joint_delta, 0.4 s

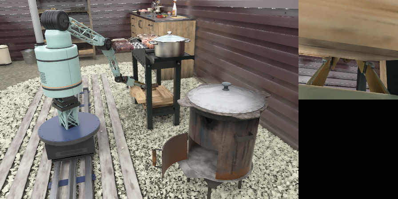R joints -23 110 45 66 -53 -24, 1062 165 98, 79 -46 -41, 51 86 1, 70. Torso joints 52. Base. Camera -780 -1685 1052, 66 64 -40, 69 -72 -2

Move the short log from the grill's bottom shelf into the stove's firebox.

R496499504498476506491 B500500500
